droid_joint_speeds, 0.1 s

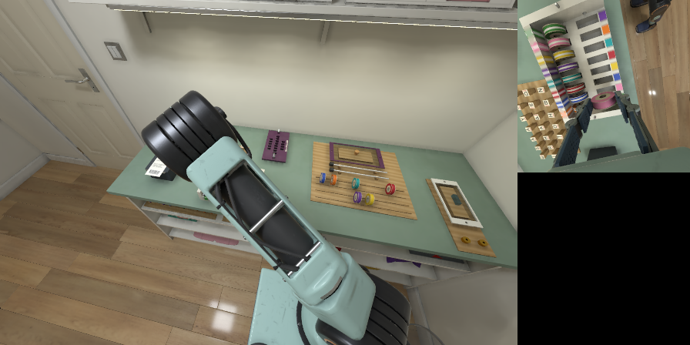R joints -67 53 -25 82 22 46 126, 425 450 921, 10 0 -99, -99 -2 -10, 52. Torso joints 433. Base. Camera -6 151 1564, 62 13 -78, 20 -98 0

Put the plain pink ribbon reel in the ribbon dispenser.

[0.04, 0.20, 0.07, -0.03, 0.06, -0.17, -0.02, 0.70, 0.000, 0.000, 0.000, 0.00]
